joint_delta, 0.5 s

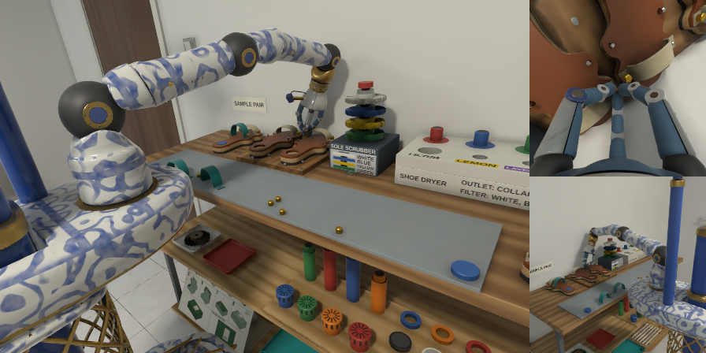R joints 13 73 10 31 14 79 -43, 712 -17 75, 3 40 -92, 86 45 22, 6, tips 0 -12 146, 8 5 145, -10 5 146. Torso joints 540. Base. Camera -159 -640 370, 66 64 -40, 66 -74 -10

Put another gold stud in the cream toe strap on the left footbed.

R496289493892498300511520t500491501i510506501m491505501 B500500500
